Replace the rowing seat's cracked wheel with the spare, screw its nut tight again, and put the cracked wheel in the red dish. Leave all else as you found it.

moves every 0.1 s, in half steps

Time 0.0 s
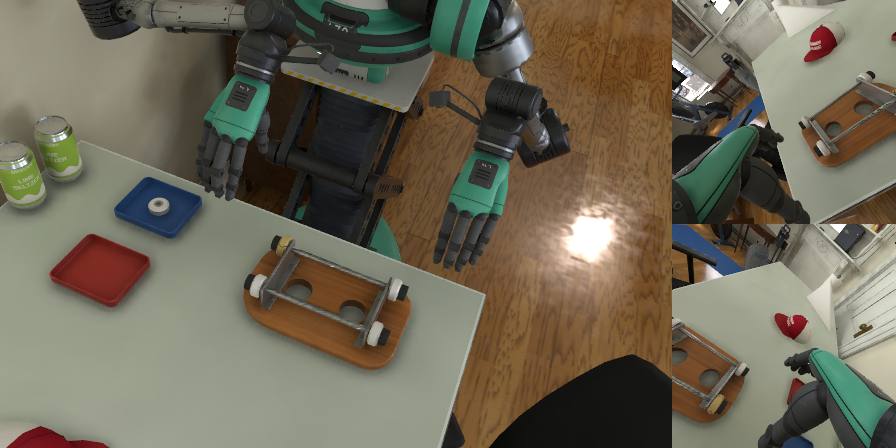C547 R479655419500600501462501408096t515488623i521606624m504606625r487607622l472604602e417626484 L562666405500600500538500593096t515512623i521394624m504394625r487393622l472396602e616670477

hold
Rm500498500
Ri498500500m500481499r500489501l500498501
Ri496500500m500456485r500458494l502476507
Ri495500500m502446462r502437467l506446496
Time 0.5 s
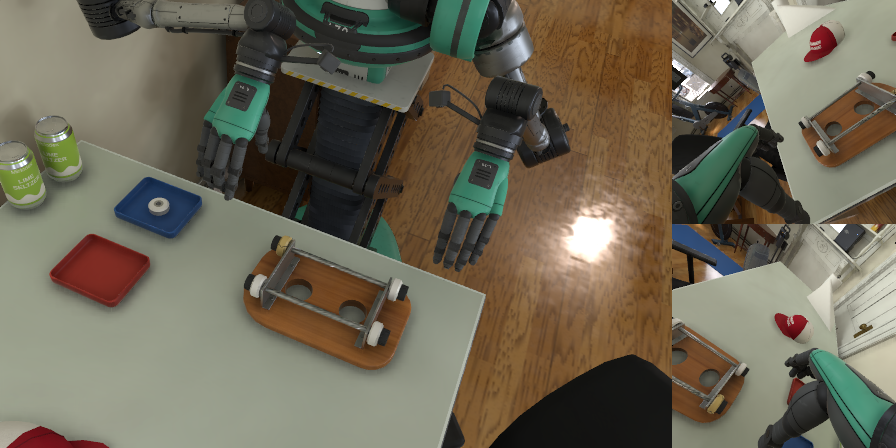C547 R479655419500600501462501408091t515488623i519605624m504582622r487588622l472596606e417626484 L562666405500600500538500593096t515512623i521394624m504394625r487393622l472396602e616670477

Rm502461457r503452448l507440467
Ri498500500m502484471l505464455
Rr501497481l501491466
Rm500499494r500500496l500501485
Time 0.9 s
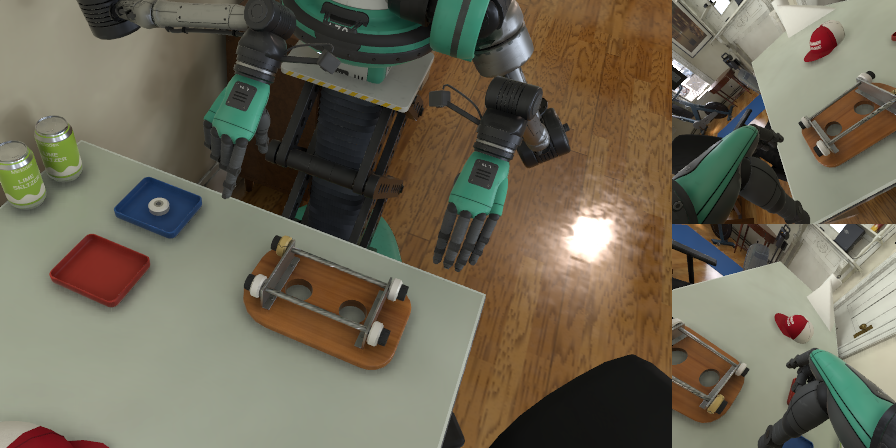C547 R479655419500600501461501408071t515488623i516605624m506544580r490540572l479537569e417626484 L562666405500600500538500593096t515512623i521394624m504394625r487393622l472396602e616670477

Rm500500495r500500498l500501496
R502500501r500501496l500501498
R506504502499500496500
R514508503502502488500r500500498
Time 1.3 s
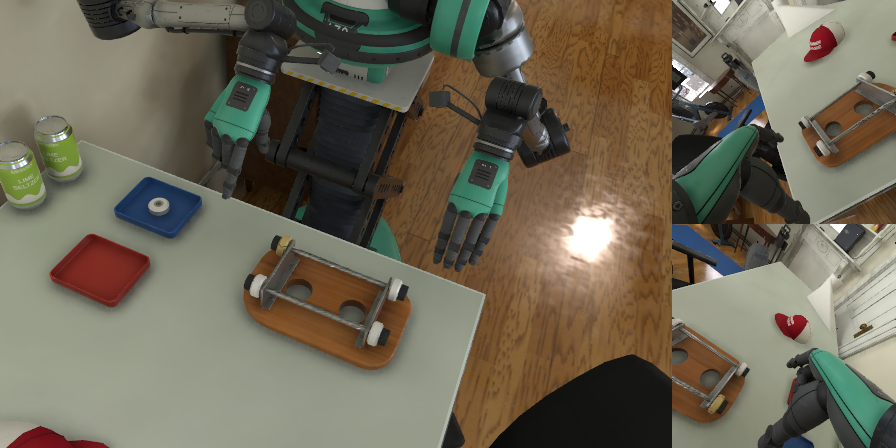C547 R480655419501600501462501408072t515488623i515606624m506543574r490540567l478539560e417627484 L562666405500600500538500593096t515512623i521394624m504394625r487393622l472396602e616670477

R523514506504504478500e498510506
R535520509505506470500e495512509
R544524514506508462500e493518512
R553526517511510453500e495524513
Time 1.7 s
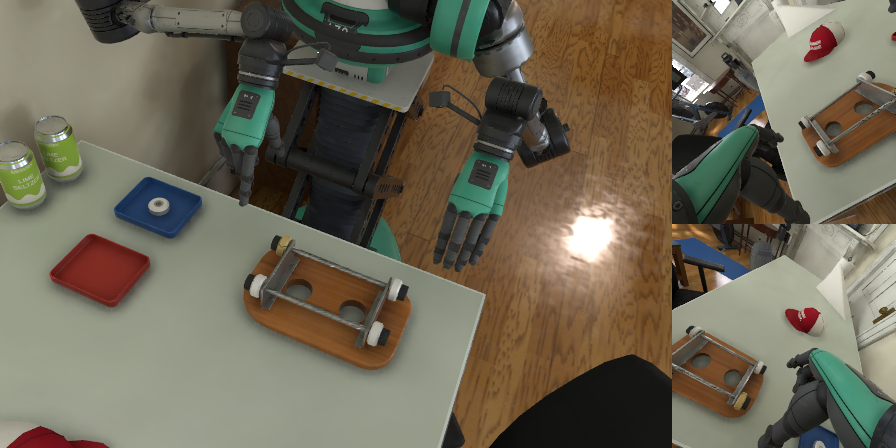C547 R487659421520598503459511410072t515488623i515606624m506543574r490540566l478539560e416629486 L562666405500600500538500593096t515512623i521394624m504394625r487393622l472396602e616670477

R563524521514514443500e496528518
R569520525519520437500e494532521
R576514530524526428500e493534525
R579504533531530420500e492538527
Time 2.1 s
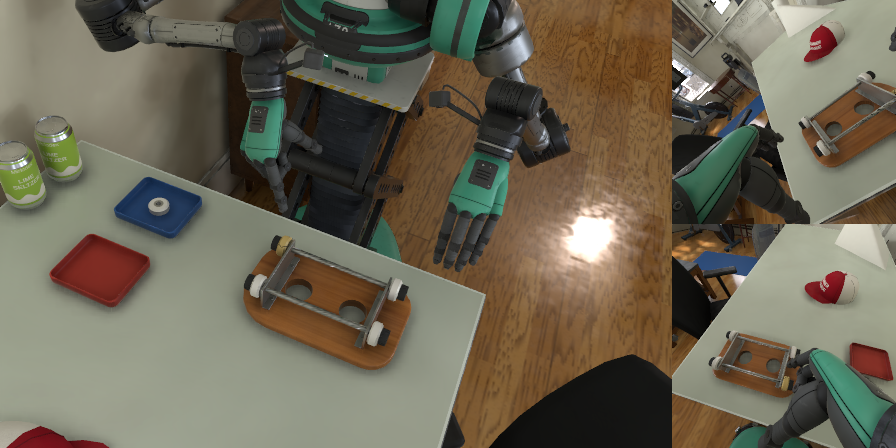C547 R500663426554584509458535416072t515488623i515606624m506543574r490540566l478539560e415635490 L562666405500600500538500593096t515512623i521394624m504394625r487393622l472396602e616670477

R581492534540536414500e493540531
R575478534548542409500e493542536
R568464529558546404500e493542542
R556452522569550398500e494544547
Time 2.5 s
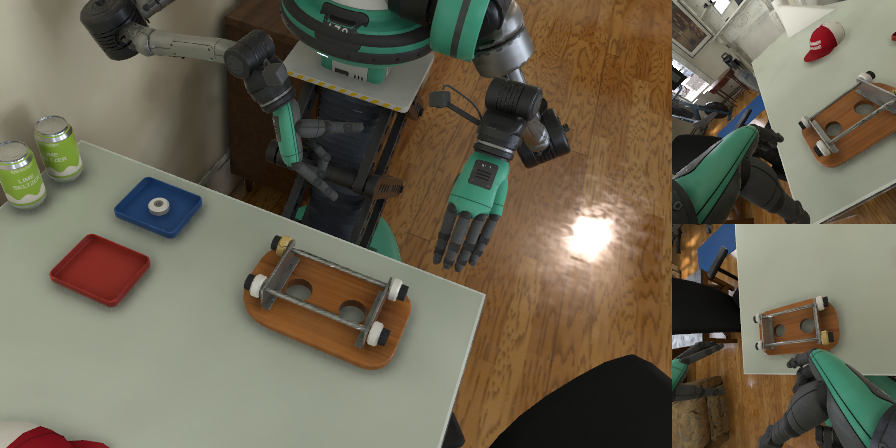C547 R519657433596528503478583449072t515488623i515606624m506543574r490540566l478539560e414644496 L562666405500600500538500593096t515512623i521394624m504394625r487393622l472396602e616671477

R540442513582552394500e497542550
R521436501591552391500e498544552
R499432485601552386500e500542553
R478436473607550382500e502540554
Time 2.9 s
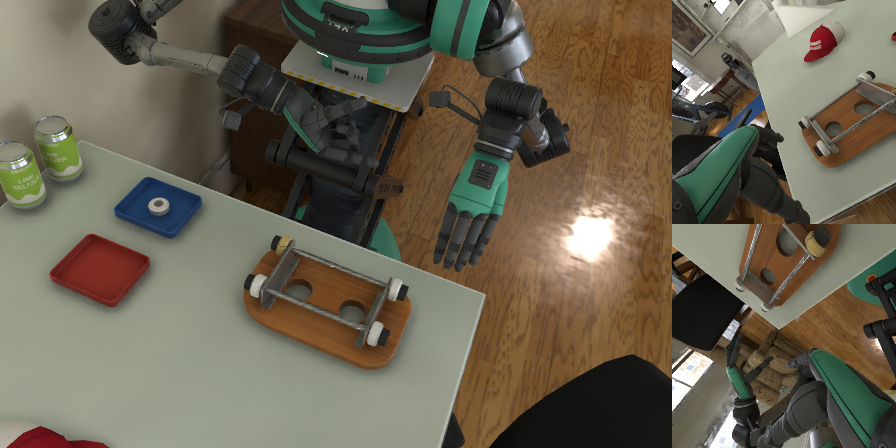C547 R524642431586465462539592504072t515488623i515606624m506543574r490540566l478539560e414652506 L562666405500600500538500593096t515512623i521394624m504394625r487393622l472396602e616670477

R455442460610546379500e506538553
R437456451609542376500e509538550
R423472444607540377500e515540546
R418494444601538381500e520540539
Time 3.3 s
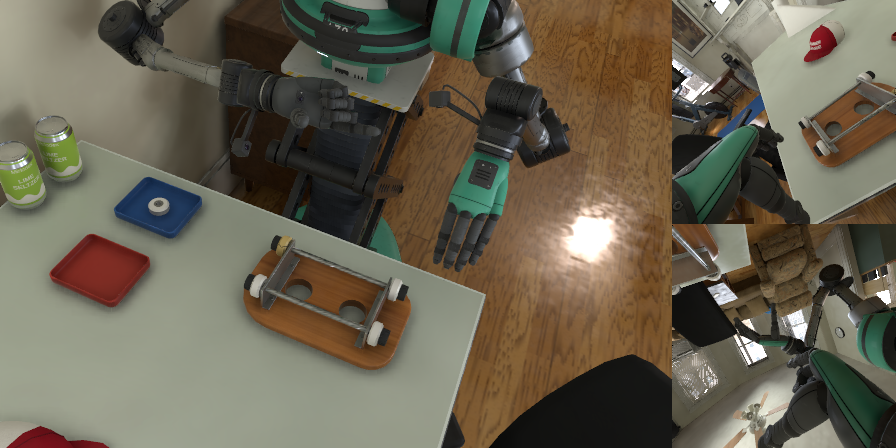C547 R511633420530465411595515527072t515488623i515606624m506543574r490540566l478539560e415658515 L562666405500600500538500593096t515512623i521394624m504394625r487393622l472396602e616670477

R419514449594538389500e524538534 L500498500
R426538458588536400500e526536529
R437558468587532408500e527534525
R450576484586530416500e527532520
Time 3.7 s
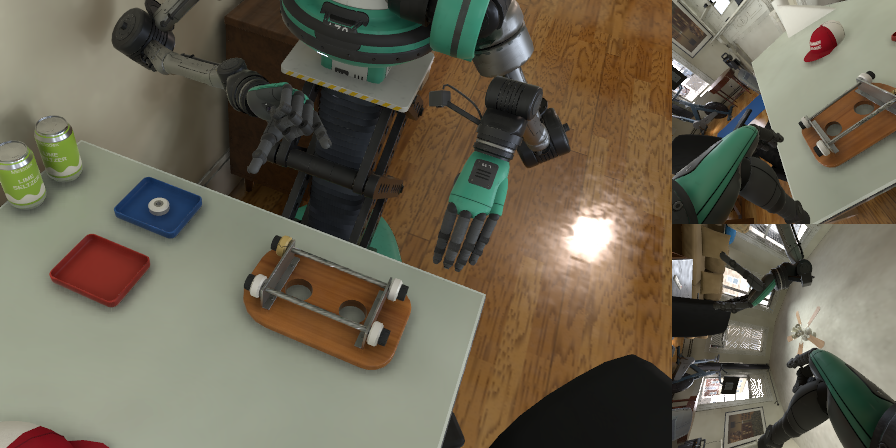C547 R494642411498519402580442488072t515488623i515606624m506543574r490540566l478539560e419664521 L562666405500600500538500593096t515512623i521394624m504394625r487393622l472396602e616670477

R464592500588528422500e525528520
R476600514588524428500e525526520
R486600527589520432500e524522517
R491596535588520434500e520518516
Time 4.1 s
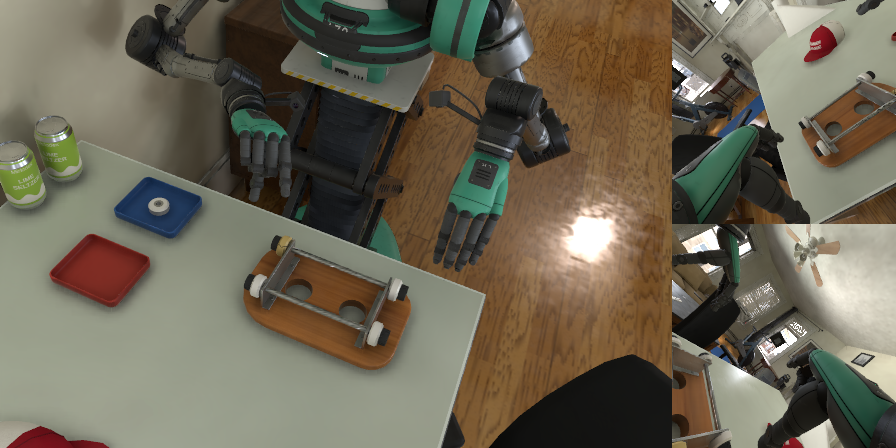C547 R489661413504567425544432442072t515488623i515606624m506543574r490540566l478539560e423669525 L562666405500600500538500593096t515512623i521394624m504394625r487393622l472396602e616670477

R492586540585520435500e517514513
R487572540580522438500
R484558537576524438500
R476542530570528438500
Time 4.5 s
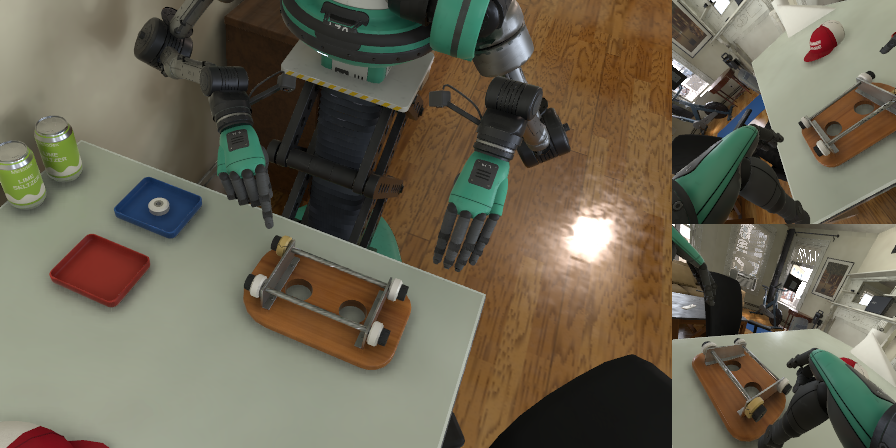C547 R488680424538589475504471404072t515488623i515606624m506543574r490540566l478539560e426671528 L562666405500600500538500593096t515512623i521394624m504394625r487393622l472396602e616670477

R471528521564532440500
R465516515561532444500
R461504507556532446500e496498499
R458498504548532450500e492496499
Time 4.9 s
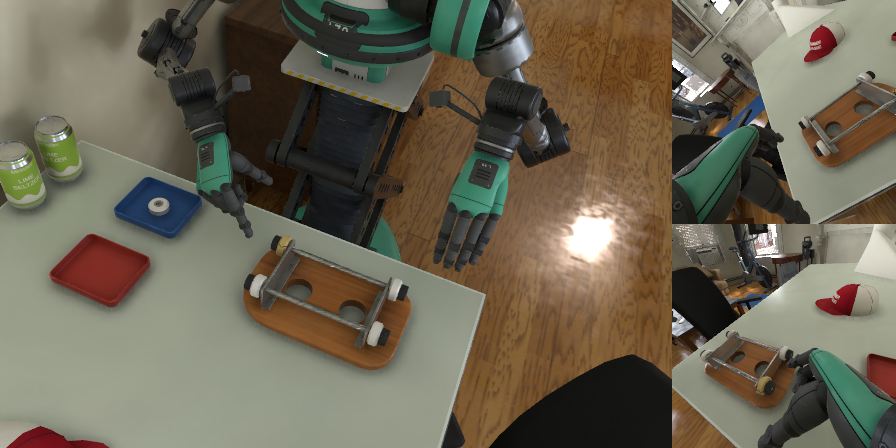C547 R484683428566575496481512403072t515488623i515606624m506543574r490540566l478539560e427672529 L562666405500600500538500593096t515512623i521394624m504394625r487393622l472396602e616670477

R458492499542532454500e493496502
R460490500539528459500
R462486499533524463500
R468486499526520469500
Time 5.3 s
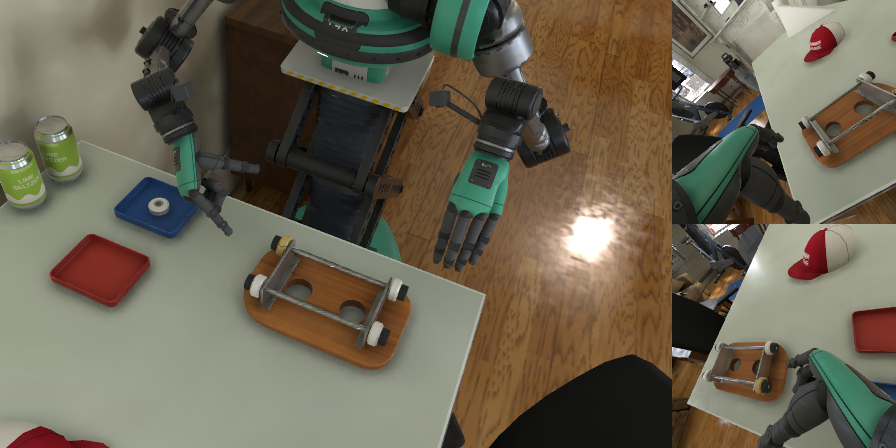C547 R475680428587549498470550419072t515488623i515606624m506543574r490540566l478539560e426672529 L562666405500600500538500593096t515512623i521394624m504394625r487393622l472396602e616670477

R475486499522516476500
R481490499515512482500
R487492500510508489500
R494498500505504493500
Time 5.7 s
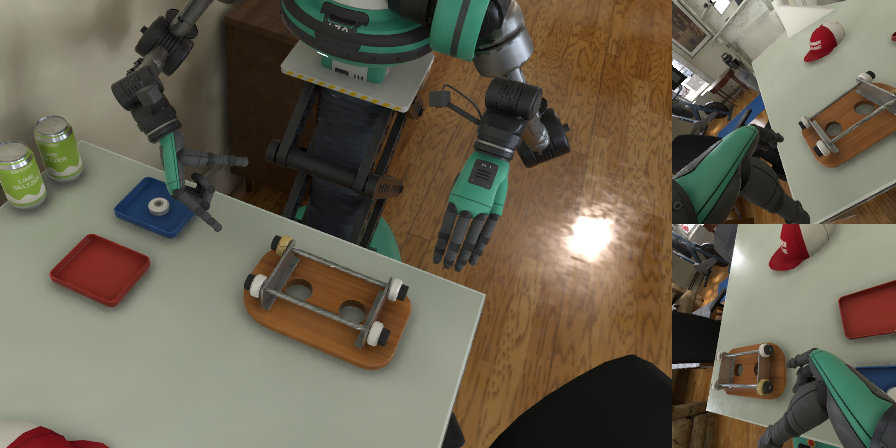C547 R471678428593537495471563428072t515488623i515606624m506543574r490540566l478539560e426672529 L562666405500600500538500593096t515512623i521394624m504394625r487393622l472396602e616670477

hold
hold
hold
R503502499t500505501i500496501 L490502503t500495501i500505501m500505500r500505500l500503502
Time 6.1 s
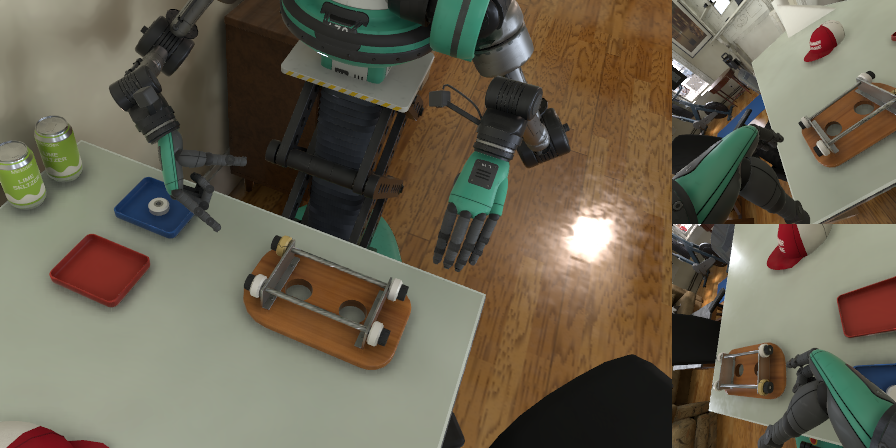C547 R471677428593536494471564429071t515488623i515605624m506543574r490540566l478539560e426672529 L562666405500600500538500593096t515512623i521395624m504394625r487393622l472396602e616670477

R503506499t500510502i500490502 L479504505t500490501i500510501m500511500r500511500l500508504
R504510499t500512501i500488501 L468506505t500488501i500512501m500512500r500512500l500509504
R504512499t500512500i500487500 L464506504t500487500i500512500m500512500r500512500l501508504
R504512499t500510500i500489500 L458508504t500488500i500511500m500512500r500512500l501506503
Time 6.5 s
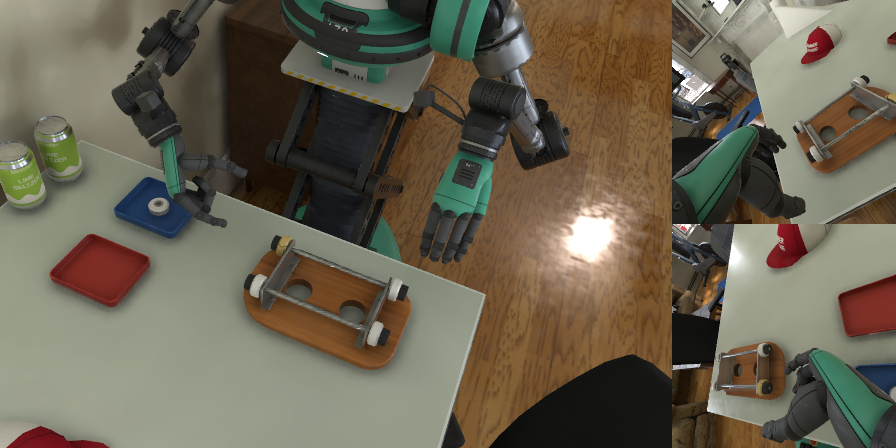C547 R472680428593536494471564429048t515503625i515589625m506543574r490540566l478539560e426672530 L555667406501600500538500593071t515496624i521411626m504409625r488409622l472406607e615670475

R504512499t500511500i500488500 L453510506t500488500i500511500m500512500r500512500l500510502
R506514500t500512500i500488500 L448510509t500487500i500511500m500512500r500512500l500510501
R506514500t500510500i500488500 L445510512t500489500i500511500m500512500r500512500l500511500
R507516498t500509500i500495500 L440510512t500491500i500512500m500512500r500512500l500512500
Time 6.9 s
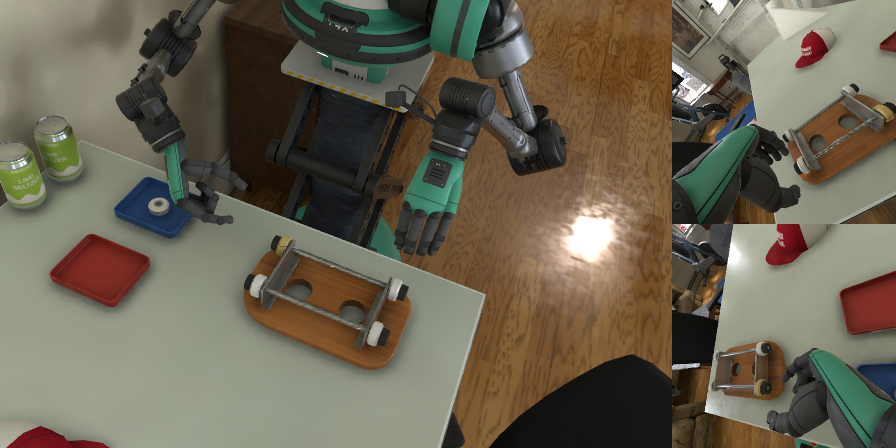C547 R473682428593536494471564429028t515516625i515574626m506543574r490540566l478539560e427673530 L545670408501600500537500593041t515481624i521425626m504425625r488425622l473420609e612671470

R507516498t500508500i500495500 L438512511t500491500i500511500m500511500r500511500l500513500
R507518498502500501500t500504499i500492499r500500499l501500499 L439512510t500492500i500506500m500505500r500505500l500505500
R509516499t502522494i503473492m500500498r500500497l501500498 L441514510t500497500i500503500m500503500r500503500l500505500
R510516497t500503499i500497499m500500501r499500500l501500500 L441514510i500502500
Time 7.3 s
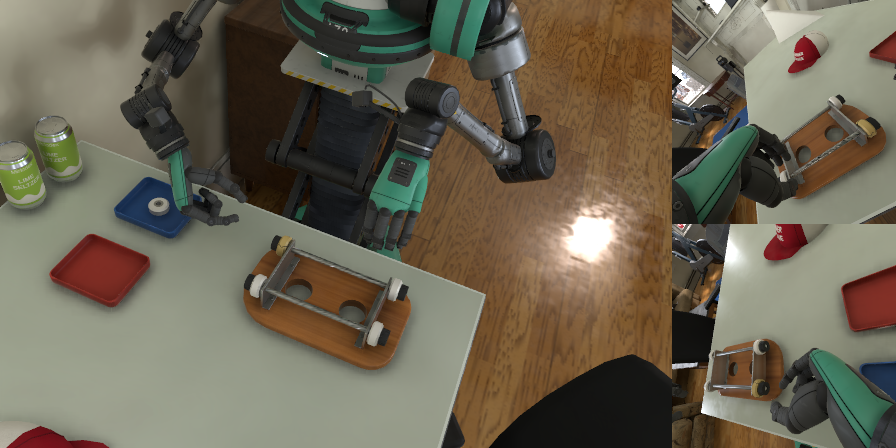C547 R475686427593536495471565429003t516532622i517556622m506543573r490540565l479539559e428674530 L532672410501600499537500593026t515474625i521433626m504433625r488433622l472430609e606672464

R510514497t500496501i499509502m500500501r500500501l500500501 L441514510t500495498i500505499m500503499
R510514497t499490503i498514504 L442514508t500498500i500501500m500501500
R510512497 L443514509501502503500i500499500
R510512497 L447516510
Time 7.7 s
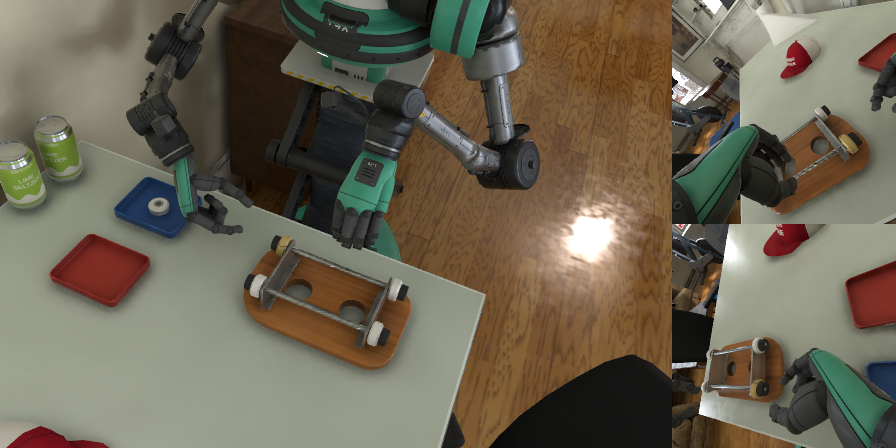C547 R477689427593536495471565429019t515523625i515570626m506543574r490540566l479539560e430675530 L521675412500600500538500592023t515472624i521435625m504434625r488434622l472432609e597674460

R508512496 L450516509
R508510496 L455518507500500500500
R508508496 L459520506
R510508495 L466522507
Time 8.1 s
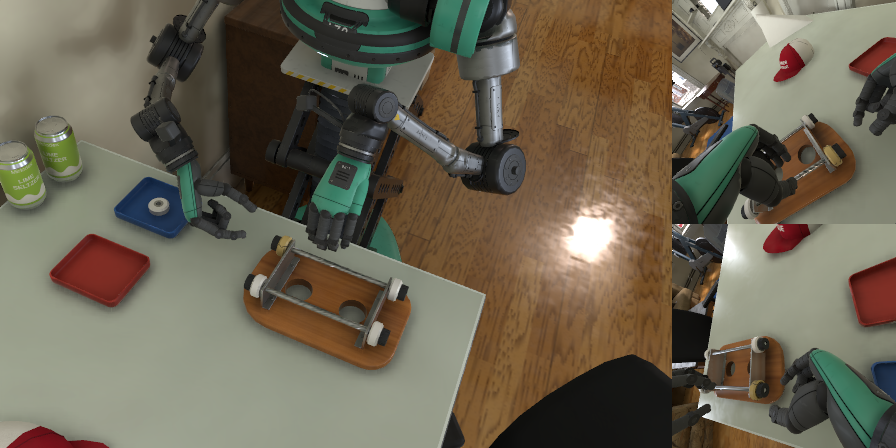C547 R478691426593536495471565429019t515523625i515570626m506543574r490540566l479539560e431675529 L512679413500600500538500592023t515472625i521434625m504434625r488434622l472432609e591676459

R510508497 L473524505
R508508496 L482526504
R507508498 L490528503
R507506498 L497526501
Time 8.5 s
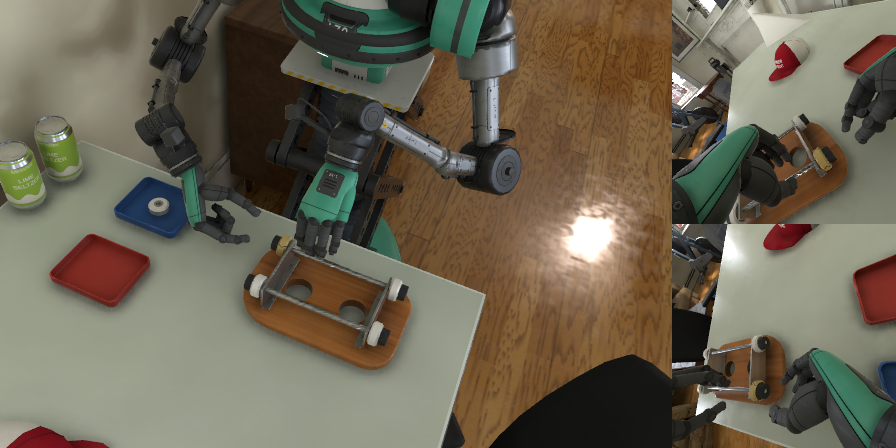C547 R480693425593536495471565429019t515523625i515570626m506543574r490540566l479539560e432676529 L508685414500600500538500592023t515472625i521434625m504434625r488434622l472432609e589677460

R507506498 L500522500
L500514500
hold
hold
hold
